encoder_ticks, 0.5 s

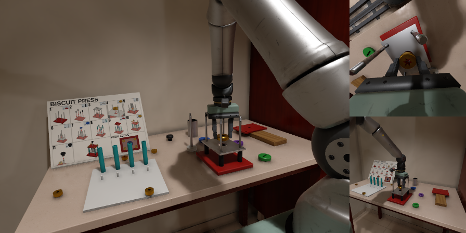R joints -14 35 -33 106 25 46 -10, 534 -97 112, 0 -1 -100, 37 93 0, 47. Torso joints 517. Base. Camera -114 316 387, 92 -31 -24, -34 -94 -6
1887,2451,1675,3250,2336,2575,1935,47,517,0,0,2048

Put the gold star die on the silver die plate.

1893,2461,1684,3254,2345,2560,1930,37,517,0,0,2048
